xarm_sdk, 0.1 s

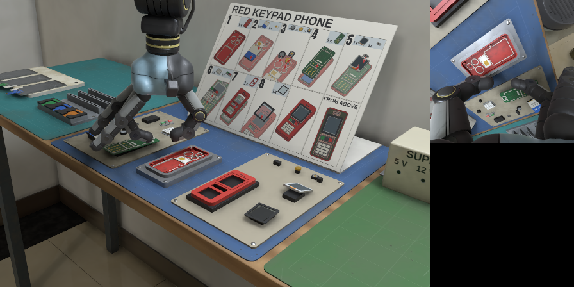R 676 -165 46, 2 5 -100, -60 80 3, 32, tips 0 -29 158, 30 122 159, 0 27 160, -30 125 157. Camera -11 -570 398, 84 35 -41, 40 -92 3
arm.set_servo_cartesian([676.2, -164.8, 46.4, 178.3, 2.7, -143.2])
arm.set_gripper_position(178)
arm.move_thumb(0.0, -28.6, 157.6)
arm.move_index(30.3, 122.1, 159.4)
arm.move_middle(0.0, 26.6, 160.4)
arm.move_ring(-30.3, 124.6, 156.8)

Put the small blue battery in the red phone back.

arm.set_servo_cartesian([680.7, -136.2, 46.6, 175.3, 3.3, -165.8])
arm.set_gripper_position(181)
arm.move_thumb(0.0, -29.1, 157.7)
arm.move_index(30.3, 124.7, 156.8)
arm.move_middle(0.0, 26.5, 160.3)
arm.move_ring(-30.3, 124.3, 156.7)
